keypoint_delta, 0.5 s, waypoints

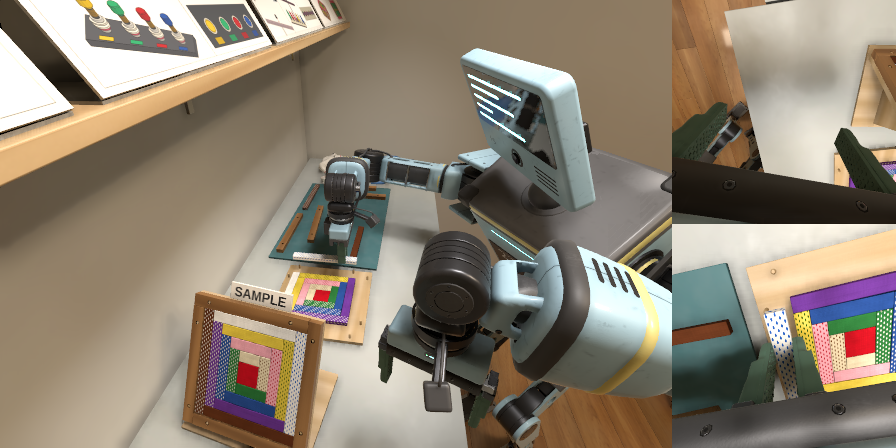R 1 579 726, 0 100 0, -18 0 -98, 19. L 110 440 255, 0 100 1, -86 0 51, 110. Base. Camera 666, -2 55 84, 100 3 0

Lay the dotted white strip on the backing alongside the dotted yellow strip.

R499514500499501494501500505 L501500500498498500499500500 B500500500
